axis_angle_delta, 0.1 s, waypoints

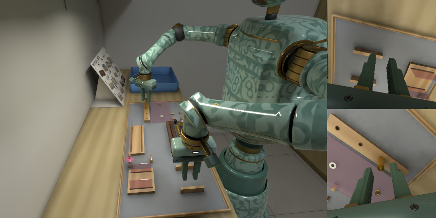R 502 -263 84, 0 0 -100, 77 -64 0, 28. L 397 327 135, -1 1 -100, 100 -1 -1, 20. Base. Camera 528 704 570, -11 -86 -49, -99 11 3

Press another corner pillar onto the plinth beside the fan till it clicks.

right position: -0.1 0.1 -3.0; rotation: 0.84 -0.50 -0.20 0.8
left position: 0.0 0.0 0.0; rotation: -0.62 0.17 -0.77 0.6
base: -0.1 0.0 0.0
